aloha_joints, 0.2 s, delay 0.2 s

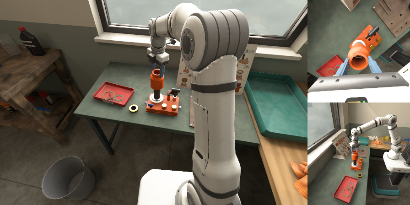R joints -19 27 85 0 68 -114, 605 183 238, 1 0 -100, -73 -68 0, 56. Torso joints 488. Base. Camera 2 156 684, 65 5 -75, 8 -100 0
[-0.325, 0.472, 1.482, -0.005, 1.181, -1.991, 0.51, 0.488, 0.000, 0.000, 0.000]

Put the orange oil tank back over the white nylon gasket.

[-0.326, 0.549, 1.585, -0.005, 1.002, -1.990, 0.40, 0.488, 0.000, 0.000, 0.000]
